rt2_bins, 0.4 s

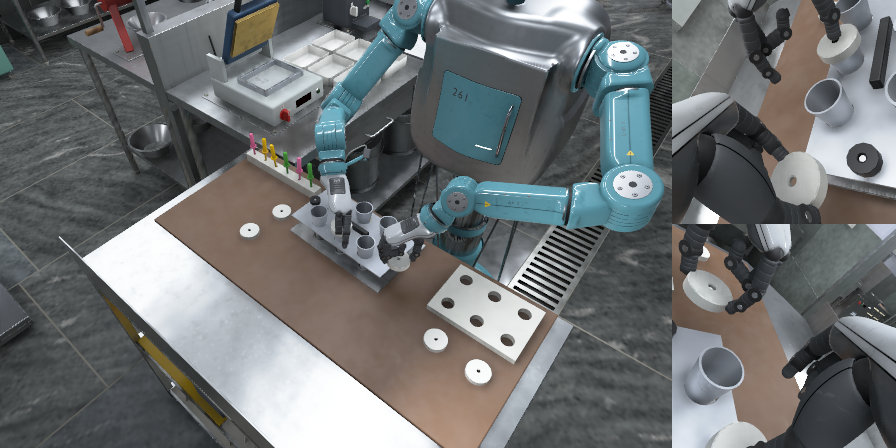R 500 -98 987, 12 12 -99, 70 70 17, 49, tips 15 2 124, 15 89 125, 7 44 74. L 476 45 977, 1 0 -100, -71 71 0, 30, tips 15 -15 124, 15 -77 125, 6 -44 69. Base. Camera 1057 378 1798, -51 -45 -73, -65 76 -2

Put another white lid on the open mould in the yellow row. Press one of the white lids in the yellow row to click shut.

0 128 128 138 128 128 128 136 129 129 128 128 128 128 128 128 128 108 91 140 128 128 128 215 128 128 128 128 128 128 128 128 125 128 128 128
